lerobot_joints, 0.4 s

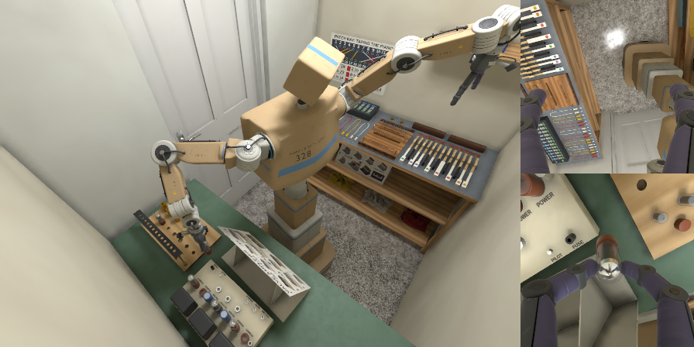R joints 75 133 -120 120 -49 -10 -86, -13 -555 184, 0 -1 -100, -92 40 0, 21, tips 0 -17 145, 0 20 146. L joints 147 2 146 43 -45 114 -163, 388 435 696, 0 0 -100, 0 -100 0, 126, tips 0 75 146, 0 -74 147. Torso joints 675. Base. Camera 601 -614 1227, -56 37 -74, 61 79 -7
{"right_j1.pos": 75.1, "right_j2.pos": 133.2, "right_j3.pos": -119.6, "right_j4.pos": 120.5, "right_j5.pos": -49.1, "right_j6.pos": -10.3, "right_j7.pos": -85.7, "right_grip.pos": 17, "right_thumb_x.pos": 0.0, "right_thumb_y.pos": -17.4, "right_thumb_z.pos": 144.5, "right_index_x.pos": 0.0, "right_index_y.pos": 20.5, "right_index_z.pos": 145.9, "left_j1.pos": 146.9, "left_j2.pos": 1.7, "left_j3.pos": 145.7, "left_j4.pos": 43.3, "left_j5.pos": -45.0, "left_j6.pos": 114.0, "left_j7.pos": -163.0, "left_grip.pos": 100, "left_thumb_x.pos": 0.0, "left_thumb_y.pos": 74.6, "left_thumb_z.pos": 146.0, "left_index_x.pos": 0.0, "left_index_y.pos": -74.1, "left_index_z.pos": 146.5, "t1.pos": 675.1, "forward.pos": 0.0, "left.pos": 0.0, "turn_left.pos": 0.0}

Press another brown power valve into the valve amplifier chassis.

{"right_j1.pos": 75.1, "right_j2.pos": 118.2, "right_j3.pos": -105.7, "right_j4.pos": 125.4, "right_j5.pos": -61.8, "right_j6.pos": -10.1, "right_j7.pos": -60.6, "right_grip.pos": 5, "right_thumb_x.pos": 0.0, "right_thumb_y.pos": 17.7, "right_thumb_z.pos": 123.5, "right_index_x.pos": 0.0, "right_index_y.pos": -31.7, "right_index_z.pos": 108.0, "left_j1.pos": 147.1, "left_j2.pos": 1.7, "left_j3.pos": 145.8, "left_j4.pos": 43.8, "left_j5.pos": -45.4, "left_j6.pos": 113.6, "left_j7.pos": -163.2, "left_grip.pos": 100, "left_thumb_x.pos": 0.0, "left_thumb_y.pos": 74.6, "left_thumb_z.pos": 146.0, "left_index_x.pos": 0.0, "left_index_y.pos": -74.1, "left_index_z.pos": 146.5, "t1.pos": 676.3, "forward.pos": 0.2, "left.pos": 0.1, "turn_left.pos": 0.0}
